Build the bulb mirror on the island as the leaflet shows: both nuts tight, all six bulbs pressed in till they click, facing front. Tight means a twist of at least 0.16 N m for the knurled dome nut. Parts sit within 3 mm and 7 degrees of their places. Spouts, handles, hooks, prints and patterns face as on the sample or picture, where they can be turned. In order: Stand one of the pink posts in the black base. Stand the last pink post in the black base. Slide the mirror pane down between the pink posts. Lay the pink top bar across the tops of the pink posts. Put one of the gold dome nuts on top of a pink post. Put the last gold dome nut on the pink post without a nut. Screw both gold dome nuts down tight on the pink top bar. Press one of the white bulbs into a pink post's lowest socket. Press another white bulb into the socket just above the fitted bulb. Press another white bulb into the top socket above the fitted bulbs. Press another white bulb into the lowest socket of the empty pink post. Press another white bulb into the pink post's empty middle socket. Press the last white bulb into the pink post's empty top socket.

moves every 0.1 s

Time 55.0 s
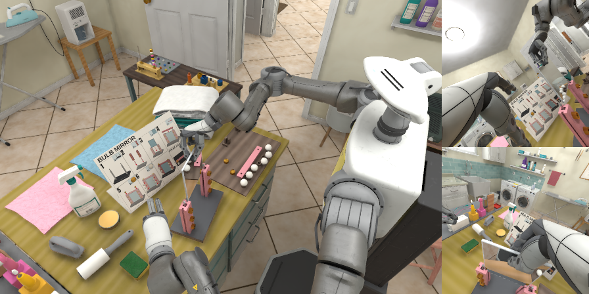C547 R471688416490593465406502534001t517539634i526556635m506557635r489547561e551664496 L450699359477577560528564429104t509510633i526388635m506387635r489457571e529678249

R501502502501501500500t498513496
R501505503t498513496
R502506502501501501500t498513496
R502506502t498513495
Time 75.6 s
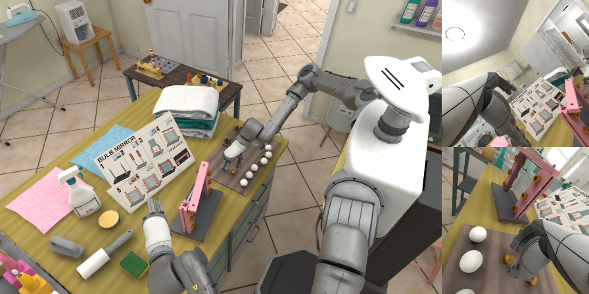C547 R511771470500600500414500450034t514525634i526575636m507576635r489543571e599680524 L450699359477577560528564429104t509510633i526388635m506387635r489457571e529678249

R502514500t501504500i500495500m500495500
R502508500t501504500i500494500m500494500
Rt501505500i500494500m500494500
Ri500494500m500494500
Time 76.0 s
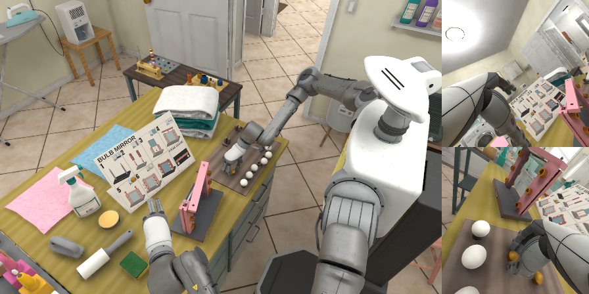C547 R511775470500600500414500449022t515531634i526568636m507569636r489543571e599683523 L450698359477577560528564429104t509510633i526388635m506387635r489457571e529678249

Rt501504500i500494500m500494500
Rt500502499i500499499m500498499
Rt501509498i499497499m500497498r500500499
R501498501t502516496i498495498m500494497r500500497
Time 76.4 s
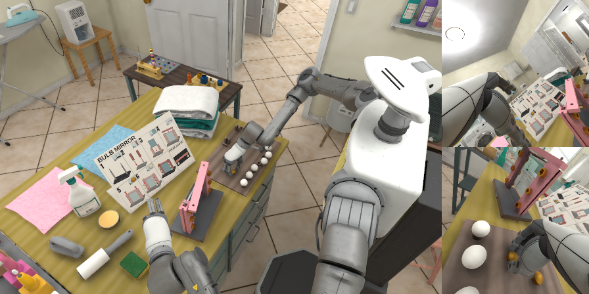C547 R511775470500600500414500449019t515531634i526566635m507566636r489543571e599683523 L450699359477577560528564429104t509510633i526388635m506387635r489457571e529678249

R501490500t502519494i498492497m500492496r500500497
R501480499t502517495m499491496r500500497
R499469495500499500500t501517495i499490497m499490496r500500497
R497462489500498500500t501517495r500500497e488470506
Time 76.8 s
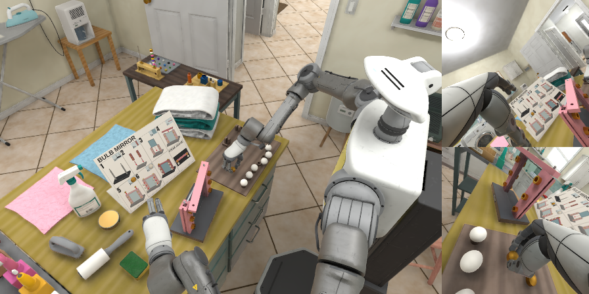C547 R511768469499600500414500449017t516533634i526566635m506566635r489543567e599678525 L450698360477577560528564429104t509510633i526388635m506387635r489457571e529678249

R493459479500496500500t501517495r500500497e480469503
R490459470500494500500t501517495r500501497e475472499
R488462464500492499500t501518494r500501497e470475495
R487463462499492499500t501518494r500501497e466476491
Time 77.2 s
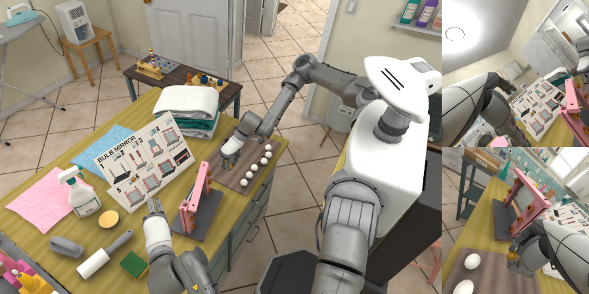C547 R506751458500600501418500442016t516533634i526565635m506566635r489544563e590667525 L450698359477577560528564429104t509510633i526388635m506387635r489457571e529678249

R486464461499492500500t501518494r500501498e465474489
R486464461500492500500t501517495e465473487
R485465461500492500500t501517495r500502499e464473484
R483466461499491500500t501517495
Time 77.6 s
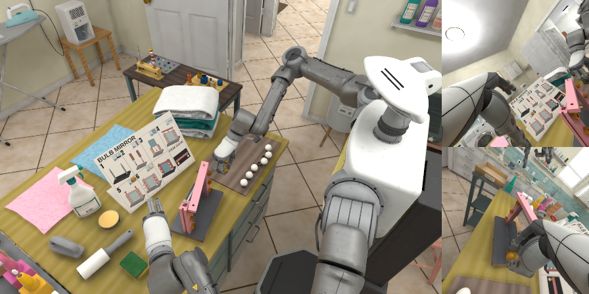C547 R500737441500600500426500433016t516533634i526565636m506566635r489546561e575656519 L450699359477577560528564428104t509510633i526388635m506387635r489457571e529678249

R480469461499491500500t501517495
R477471460500491500500t501518495
R474474460500491500500t501518495
R472476461500490500500t501518495
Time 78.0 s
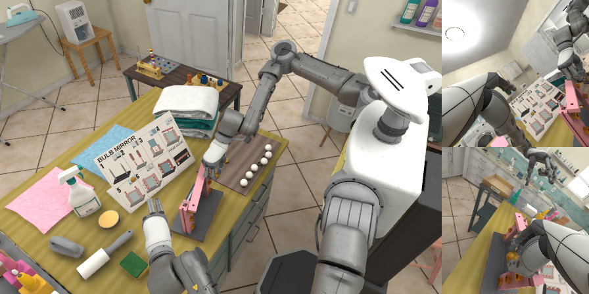C547 R490725424501600500435500424016t516533634i526565635m506566635r489547560e559644507 L450699359477577560528564428104t509510633i526388635m506387635r489457571e529678249

R469479461500490501500t501518494
R467483462499490501500t501518494
R465486463499490501500t501518494
R464488464500491501500t501518495
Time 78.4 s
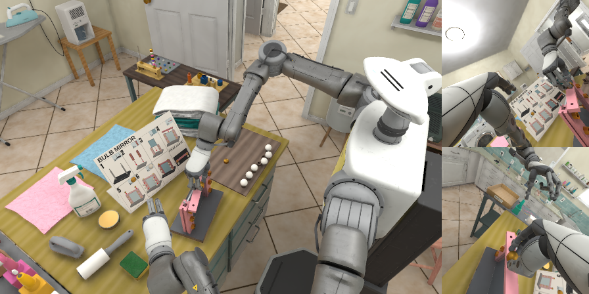C547 R475718408500600500448500415016t516533634i526565635m506566635r489547560e545637490 L450699359477577560528564428104t509510633i526388635m506387635r489457571e529678249

R467491466500491500500t501518495
R472496470500492500500t501518495e478516460
R483504481500495501500t501518495m500491497
R493509492t501518495
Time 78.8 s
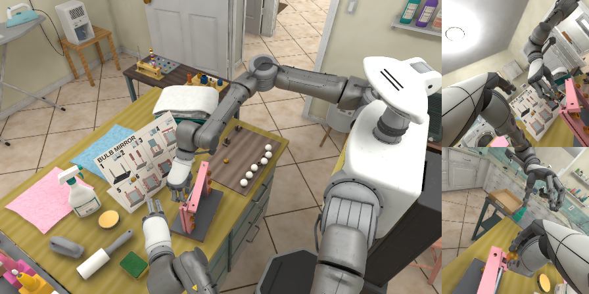C547 R463717395501600500458500409017t516533634i526565635m507566636r489547560e536642475 L450699359477577560528564429104t509510633i526388635m506387635r489457571e529677249

R500508499t501518494
Rt501518494
Rt501518494
Rt501517495
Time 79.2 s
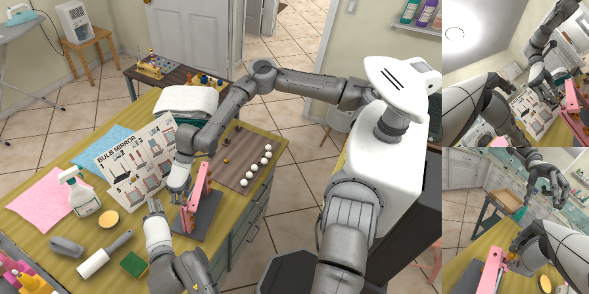C547 R463719395500600500458500409016t516533634i526565636m507566636r489547560e535644474 L450698360477577560528564428104t509510633i526388635m506387635r489457571e529678249

R502497501t501517495 L501500500500499500500t501496501i500502501m500502500
R503490503t501517495 L502501504498497499500t501493501i500506501m500505500e495490499
R505483508t501517495 L507501510498495498500t501491500i500509500m500508500e492482499
R508481517t501517495 L510501516498494497500t502490500i500508499m500510500
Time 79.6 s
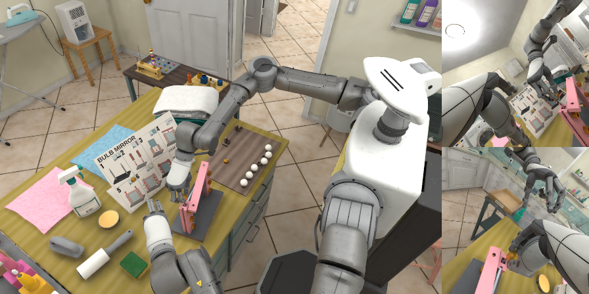C547 R463716396500600500457500410017t516533634i526565636m507566636r489547560e536642476 L450699361476578558532562429093t510503634i526395637m506393635r489457571e528673248

R511483524t501517495m499491496 L513501519498493497500t502490500i500505498m500511500e499532511
R514488531t501517495 L512502521497491497500t502490500i500505499m500511500e502560522
R517494540t501517495e517497530 L512504525496488495500t502490500i500507500m500510500e500571534
R519500548t501517495m500491496e522499534 L513505528495486494500t502490500i500509500m500510500
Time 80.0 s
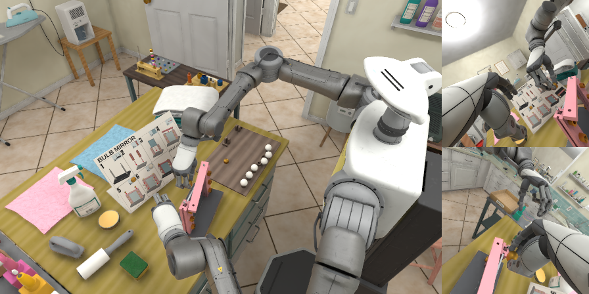C547 R468711409500600500457500410016t516533634i526565636m506566636r489547560e543639487 L455701369475582551545557431069t512490634i526404635m506407635r489457571e528694257

R521502552t500517495e524504535 L514504531495485494500t501496500i500510500m500505500
R521503552t500517495e527505534 L515504531495484494500t500497500i500506500m500505500
R521503552t500517495e527504531 L515505531495484494500t500497500i500505500m500504500
R521502551t500518495e528504529 L515505530494485494500t500495500
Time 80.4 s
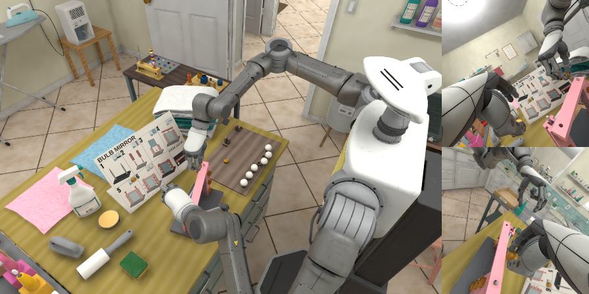C547 R476712431499600500457499410016t516533634i526565636m507566636r489547560e554639503 L460704382473588539565547440054t513484634i525413635m506414635r489457571e523715277

R521502551t500518495e530505528 L515505530494485493500t500501500i500501500m501500500
R520502549t500518495e529507525 L514506530494485493500t499500500m500501500
R519502545t500518494e527505521 L514505530494485493500t501486498i499507499m500508498r500499498
R516501538t500518494 L515505531494485493500t500499500i500502500m500501500r500499500
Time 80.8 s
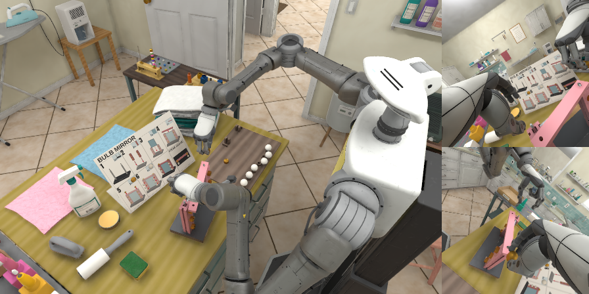C547 R483714451500600500457499410017t516533634i526565635m507566636r489547560e567641514 L465707394475593526581535453046t514479634i525416635m507418635r489457571e513723301

R512500528t500518494 L515506531494486493500r500500501
R508500518t500518495 L514507530494486493500
R505500509t500518495 L513508529494485493500
Rt500518495 L513509527494486494500
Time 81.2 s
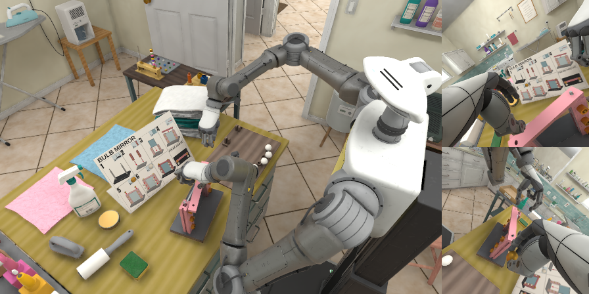C547 R487714461500600500458500409017t516533634i526565635m507566636r489547560e573642518 L471710407480597514593523470049t513482634i525417635m507417635r489457572e507725326

Rt500518494 L511511524495488495500e507504548
Rt500518494 L509513519496490495500e537520555
Rt500518494 L507514511498494497500e541523541
Rt500518495 L505514505499497498500e524514516
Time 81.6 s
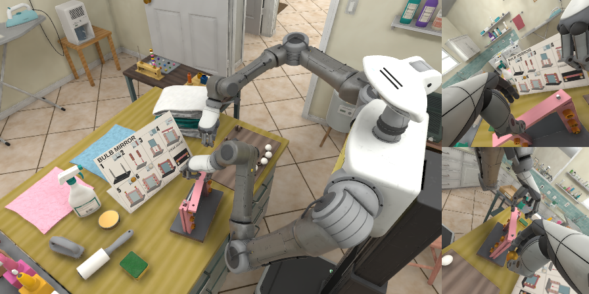C547 R487714461500600500457500409016t516533634i526565635m507566636r489547560e573641518 L475716415486599506597515483049t513482634i525417635m507416635r489457572e518732347

Rt500517495 L501509500499499500500e507504501
Rt500517495
Rt500518495 L500500498
Rt500518495
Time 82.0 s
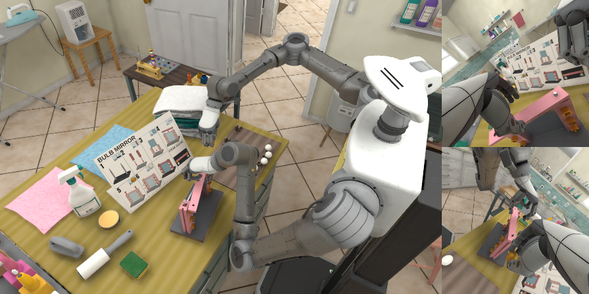C547 R487714461500600500457500410017t516533634i526565635m507566636r489547560e573641518 L475718416486599505598515483049t513482634i525417635m507416635r489457572e520733347

Rt500518494
Rt500518494
Rt500518494 L500499498
R501498498t500518495
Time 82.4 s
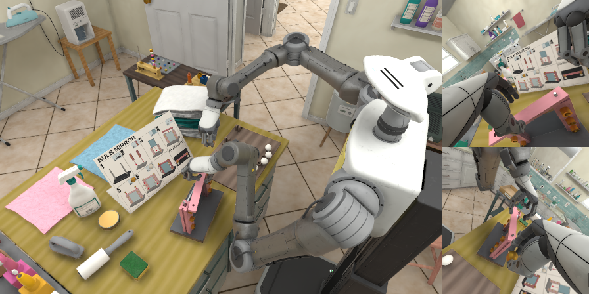C547 R487714461500600500457500410016t516533634i526565635m507566636r489547560e573641518 L475718416486599505597515483049t513482634i525417635m507416635r489457572e520733347

Rt500517495
Rt500517495
Rt500518495
Rt500518495
Rt500518495 L501502499t501496500i500503500m500503500
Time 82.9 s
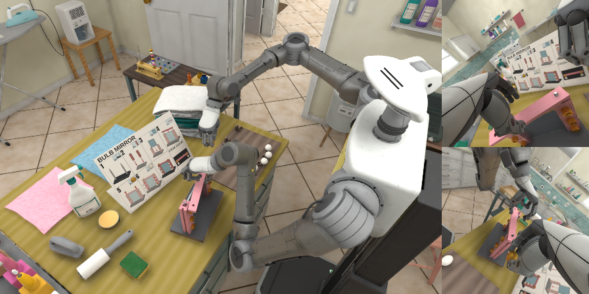C547 R487714460500600500457500410017t516533634i526565635m507566636r489547560e573641518 L475718415486599505597515483049t513482634i525417635m507417635r489457572e520733347

Rt500518494 L501508498t501495500i500504500m500505500
Rt500518494 L501513498t501495500i500504500m500505500
Rt500518494 L501515499t501496500i500504500m500505500
Rt500518495 L502515499t501496500i500504500m500505500
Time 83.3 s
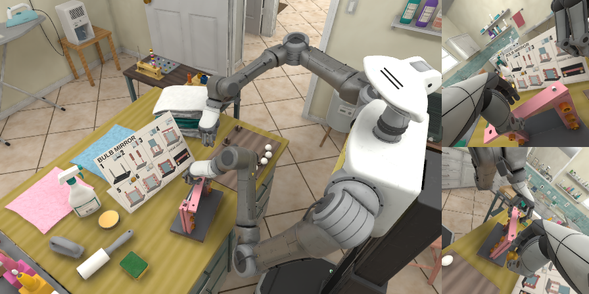C547 R487714460500600500457500410016t516533634i526565635m507566636r489547560e573641518 L475724415486599505597515483037t514476634i525422635m507423635r489457572e522735344

Rt500517495 L502513499i500504500m500505500
Rt500517495 L501509499t501497500i500504500m500505500
Rt500518495 Lt501496500i500504500m500505500
Rt500518495 Li500504500m500505500
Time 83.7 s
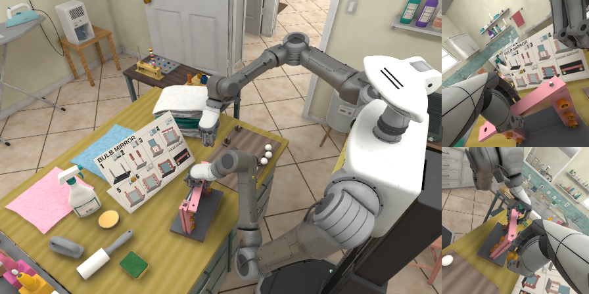C547 R487714460500600500457500410017t516533634i526565635m507566636r489547560e573641518 L475727415486599505597515483028t515473634i525428635m507429636r489457572e524736342

Rt500518495 Lt500501500i500504500m500500499
Rt500518494 L501499499i500504500m500500499
Rt500518494 Lt501495499i500501500m500503499
Rt500518494 Lt502484496i499504498m500508498r500500497
Rt500517495 L501498499499500498500t502477494i499508498m500511497
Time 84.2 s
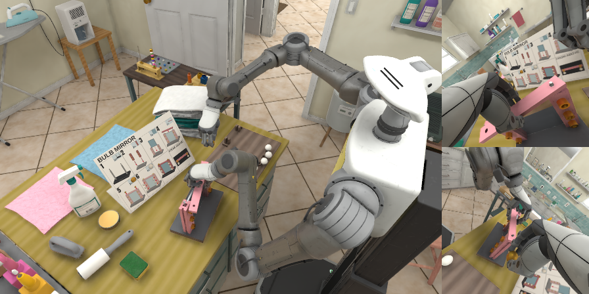C547 R487714460500600500457500410016t516533634i526565635m507566636r489547560e573641518 L475727415486599505597515483026t515472634i525429635m507430635r489457571e524736342

Rt500517495 L500497499498500495500t502476493i499510497m499512496r500500497
Rt500518495 L499497500498500493500t502478493r500500497
Rt500518495 L499496500497500491500t502478494m499512495r500500497
Rt500518495 L499491501497501492500t502478494r500500497e509499531
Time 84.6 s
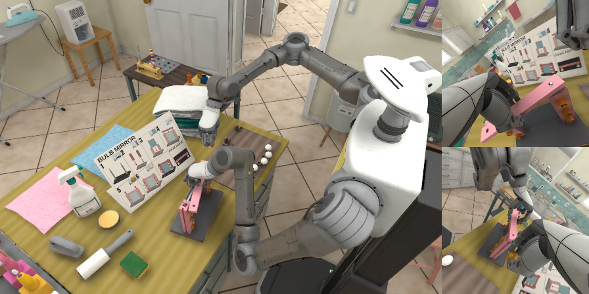C547 R487714460500600500457500410017t516533634i526565635m507566636r489547560e573641518 L475727415496600502598504483025t515471634i526430635m507430635r489457566e523734347

Rt500518494 L500485500t502478493r500499497e529503547
R502499499t500518494 L501484500499501499500t502478493r500499497e527502541
Rt500518494 L500486500499503500500t502478493r500499497e511498525
Rt499517495 L495489500500506501500t502478493r500499497e499496510
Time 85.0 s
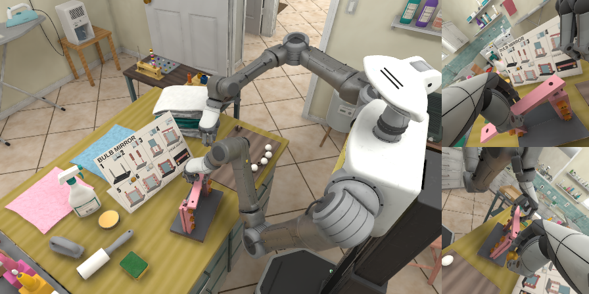C547 R487714461500600500457500410016t516533634i526565635m507566636r489547560e573641518 L475721416500600500598500480025t515471634i526430635m507430635r489455563e531735362

Rt499517495 L491495500500510501500t502478493r500499498
Rt499517495 L491498501500511500500t502478493r500498499
Rt499518495 L494499501500509500500t502478493e488498491
Rt499518495 L497498500500506501500t502478493e489498490
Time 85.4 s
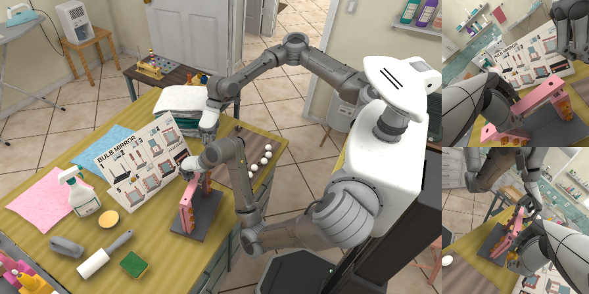C547 R487714460500600500457500410017t516533634i526565635m507566636r489547560e573641518 L471720416500600500594500467025t515471634i526430635m507430635r489453560e528734361

Rt499518495 Lt502478493
Rt499518494 L501499499t502478493
Rt499518494 Lt502478493
Rt499518494 Lt502478493
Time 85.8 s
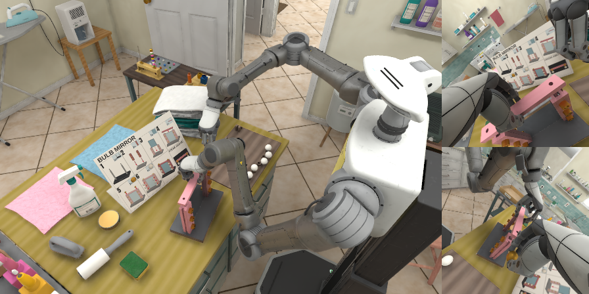C547 R487714460500600500457500410016t516533634i526565635m507566636r489547560e573641518 L471720417499600500593501464025t515471634i526430635m507430635r489453560e527734359

Rt499517495 Lt502478494
Rt499517495 Lt502478494m499512495
Rt499518495 L500500498t502478493
Rt499518495 Lt502478493
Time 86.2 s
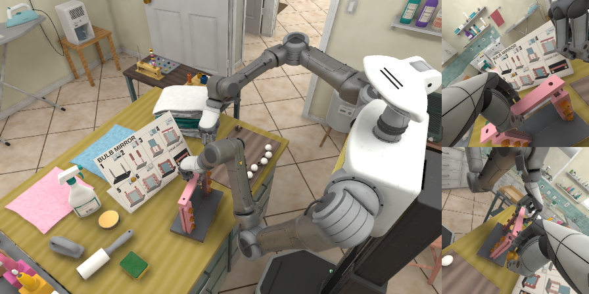C547 R487714460500600500457500410017t516533634i526565635m507566636r489547560e573641518 L470720416499600500593501464025t515471634i526430635m506430635r489453560e527734359

Rt499518495 Lt502478493
Rt499518494 Lt502478493
Rt499518494 Lt502478493
Rt499518494 Lt501478493
Rt499517495 L502499499499500501500t501478493e495499496
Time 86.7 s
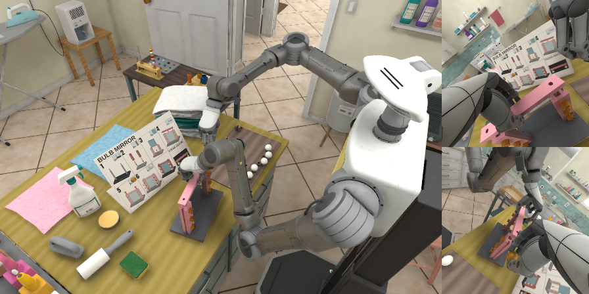C547 R487714460500600500457500410016t516533634i526565635m507566636r489547560e573641518 L470720416499600500593501464025t515471634i526430635m506430635r489453560e527734359

Rt499517495 L503500500499501502500t501478494e492499491
Rt499518495 L502503500499501502500t501478494e492500489
Rt499518495 L501506499499500502500t501478493e494500489
Rt499518495 L501507499t501478493e495500489
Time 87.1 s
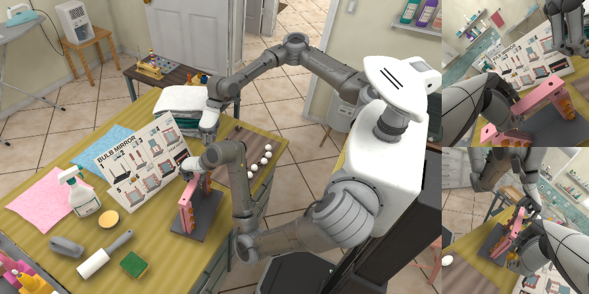C547 R487714460500600500457500410017t516533634i526565635m507566636r489547560e573641518 L471722416496600498593503464025t515471634i526430635m506430635r489453560e524734354

Rt499518494 L501507499t501478493e495500489
Rt499518494 L501508499t501478493e495500489
Rt499518494 L501508499t501478493e495500489
Rt499517495 L501508499t501478493e495499489
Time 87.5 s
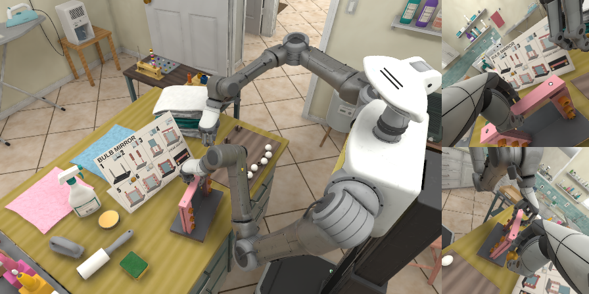C547 R487714460500600500457500410016t516533634i526565635m507566636r489547560e573641518 L471725416496600498593503464025t515471634i526430635m506430635r489453560e523734349

Rt499517495 L501507499t501478494e495499490
Rt499518495 Lt501478494e496499494
Rt499518495 Lt501478494
Rt499518495 L501500499t501478493m500512495
